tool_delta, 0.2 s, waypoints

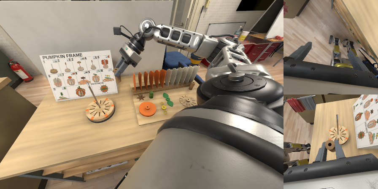R -112 230 370, -65 71 -28, -40 0 92, 23. L -345 202 -106, 0 100 0, 67 0 74, 110. Base. Head -48 45. Camera 504, 0 71 71, 100 0 0

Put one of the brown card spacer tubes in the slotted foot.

R554510527505500495477 L500500500500500500500 B500500500
